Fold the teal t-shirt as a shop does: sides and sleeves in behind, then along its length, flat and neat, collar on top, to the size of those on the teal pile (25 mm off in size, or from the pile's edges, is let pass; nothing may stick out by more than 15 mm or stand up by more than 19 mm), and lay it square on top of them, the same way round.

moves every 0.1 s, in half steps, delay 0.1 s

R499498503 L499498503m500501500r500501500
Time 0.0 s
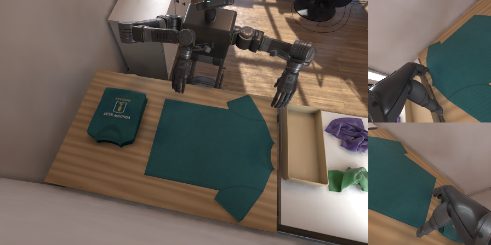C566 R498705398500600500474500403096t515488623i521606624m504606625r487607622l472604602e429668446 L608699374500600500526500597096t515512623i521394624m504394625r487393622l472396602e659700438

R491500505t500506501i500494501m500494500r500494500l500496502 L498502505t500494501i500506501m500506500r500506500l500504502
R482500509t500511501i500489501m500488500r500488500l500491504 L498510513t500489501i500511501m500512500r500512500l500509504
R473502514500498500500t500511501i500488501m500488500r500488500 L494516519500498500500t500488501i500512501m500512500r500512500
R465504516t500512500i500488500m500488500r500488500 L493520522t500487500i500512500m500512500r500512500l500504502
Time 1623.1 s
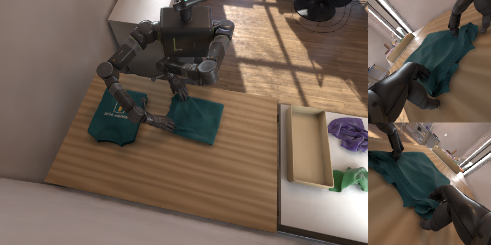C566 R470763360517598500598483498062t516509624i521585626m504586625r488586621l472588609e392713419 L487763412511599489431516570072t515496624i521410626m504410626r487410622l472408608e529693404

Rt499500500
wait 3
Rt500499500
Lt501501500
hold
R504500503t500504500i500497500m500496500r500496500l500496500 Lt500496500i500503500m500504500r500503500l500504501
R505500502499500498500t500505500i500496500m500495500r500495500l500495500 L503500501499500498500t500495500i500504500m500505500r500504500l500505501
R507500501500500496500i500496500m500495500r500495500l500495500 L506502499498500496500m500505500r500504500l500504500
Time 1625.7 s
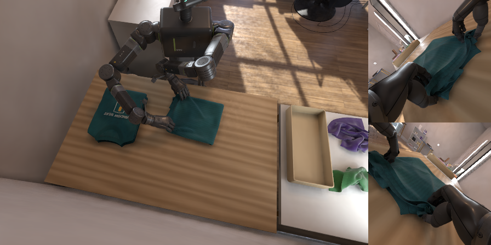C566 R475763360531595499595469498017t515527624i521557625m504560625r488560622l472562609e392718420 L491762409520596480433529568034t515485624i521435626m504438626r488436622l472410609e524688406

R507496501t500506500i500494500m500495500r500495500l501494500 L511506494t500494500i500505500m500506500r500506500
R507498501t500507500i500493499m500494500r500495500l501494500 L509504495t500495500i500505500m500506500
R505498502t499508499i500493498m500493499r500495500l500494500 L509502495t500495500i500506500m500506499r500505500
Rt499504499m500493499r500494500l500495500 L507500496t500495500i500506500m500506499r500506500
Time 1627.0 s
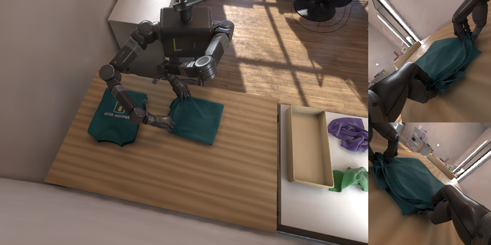C566 R476762360531595499595469498003t516533625i521550625m505552626r487549623l472549610e393718419 L493762407522595478433532568005t516471625i522450625m504452626r488453622l472411609e525687406

Ll500502501
Rt504540481m503488494 Lt503463483l500501500
hold
Li498522489l500499500
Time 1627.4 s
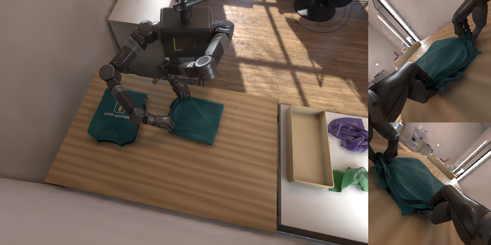C566 R476762360531595499595469498003t516533625i522550625m503551626r487549622l472549610e393718419 L493762407522595478433532568004t516469624i521450626m504451626r488453622l472413610e525687406

Ll500497499
hold
Rm500487494
hold
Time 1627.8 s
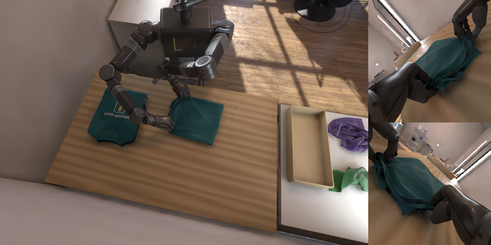C566 R476762360531595499595469498002t516533625i522550626m504551626r487549622l472549610e393718419 L493762407522595478433532568004t516469624i521450626m504451626r488453622l472414610e525687406

hold
Rt504541480
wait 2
R501496502501500502500 L504496503501500502500
R503490501e501486497 L504490503
R503486501500500504500 L503486501504500503500
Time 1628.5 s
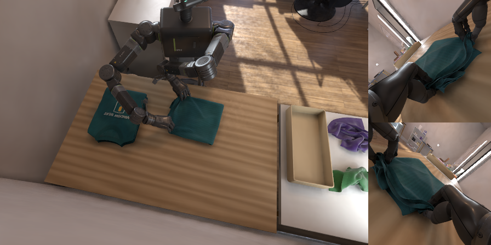C566 R476762360530595499595470498002t516533625i522550625m501551626r487549622l472549610e393717419 L493762407522595478433531568004t516469624i521450626m504451626r488453622l472414610e526686406

R503480501 L503482501504500503500
R505478502500500504500 L505478502502500504500
R505474502500500504500 L505476502502500504500
R505476502500500504500 L504478500504500503500
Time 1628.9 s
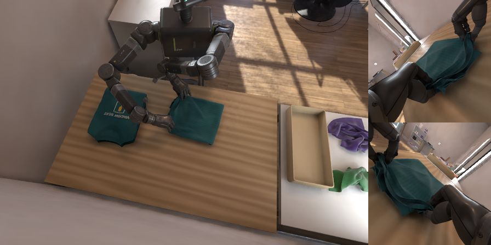C566 R477759360528596499596472498002t516533625i522550626m502550626r487549622l472549610e393714418 L493759407520596480433529568004t516469624i521450626m504451626r488453622l472413610e528684405

R505478502500500504500 L504480500504500503500
R505480502500500504500 L503482501502500504500
R504486503 L503484501502498504500
R503490501
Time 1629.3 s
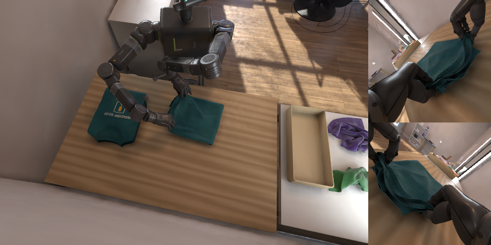C566 R477754360525597500597475498002t516533625i522550625m502550626r487549622l472549610e393711417 L494755407518597482432526569003t516469624i521450626m504451626r488453622l472413610e531682405

hold
hold
R501498502
hold
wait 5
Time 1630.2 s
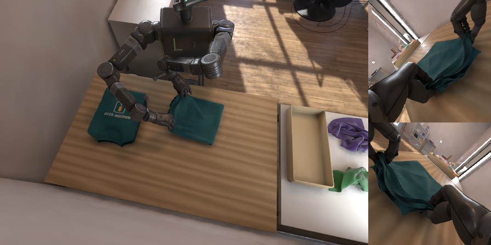C566 R477754360525597500597475498002t516533625i522550625m502550626r487549622l472549610e393711417 L494754407518597483432525569003t516469624i521450626m504451626r488453622l472413610e532681404

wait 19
R505488502499500503500 L505488502501500502500
R507480501500500504500 L507480501
R511474499500500504500 L509474500504500503500
R511472499500500504500 L509472500504500503500
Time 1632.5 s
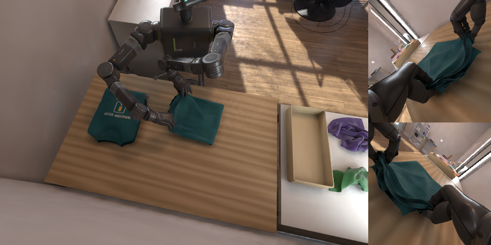C566 R478751360523597500597477498002t516533625i522550625m502550626r487549622l472549610e394710416 L494751407517597484431523569003t516469624i521450626m504451626r488453622l472413610e533680404

R511466499498500505500 L511468499503500505500
R512464498499500507500 L511464499505500504500
R514462497499500507500e513470486 L512462498505500504500
R514462497501500506500 L512460498505500504500e529470503
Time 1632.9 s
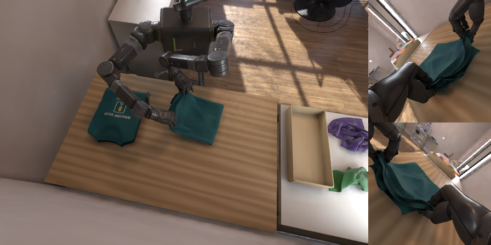C566 R481744359518598500598482498002t516533625i522550625m502550626r487549622l472549610e397704413 L496743406513598487431518570003t516469624i521450626m504451626r488453622l472413610e540675404

R514458497501500506500 L514460497505500504500
R514456497499500507500 L512456498505500504500
R514456497499500507500 L515458499505500504500
R515454494499500507500 L514456497505500504500e533458512
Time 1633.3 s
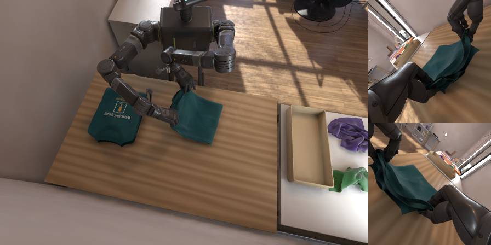C566 R483736358514599500599486498002t516533625i522550625m502550626r487549622l472549610e399699411 L498736405510599490430514570003t516469624i521450626m504451626r488453622l472413610e545671404

R515454494499502507500 L514456497505500504500e531444520
R516454496499502507500 L514454497505500504500e531442524
R514454497499502507500 L514454497505502504500e533442528
R514458497501502506500 L514458497505502504500e531448529
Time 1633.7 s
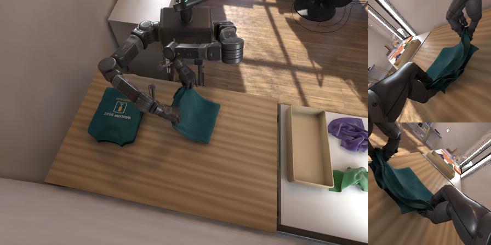C566 R485727356509600500600491497002t516533625i522550625m502550626r487548622l472549610e403693409 L501727404507600494430509571003t516469624i521450626m504451626r488453622l472413610e551660408

R513460495501502506500 L513460495505502504500e529452530
R513460495499502507500 L512460493505502504500e528454531
R513462495498502505500 L513462495505502504500e526458532
R512464496500502504500 L512464496e521460532
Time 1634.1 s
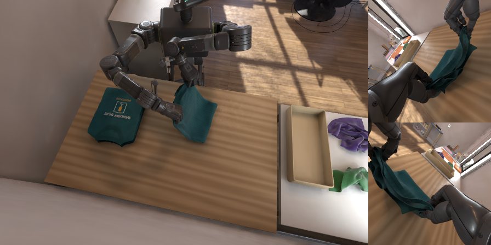C566 R488718355504600500600496496002t516533625i522550625m502550626r487548622l472549610e408687407 L504718403504600497431505573003t516469624i521450626m504451626r488453622l472413610e558649415

R512468496500502504500m503488494 L510468497502502504500e519470528
R510470497500500504500 L510470497502502504500e521476523
R508474498500500504500 L510474497504500503500e521486514
R508476498499502503500 L508478498504500503500
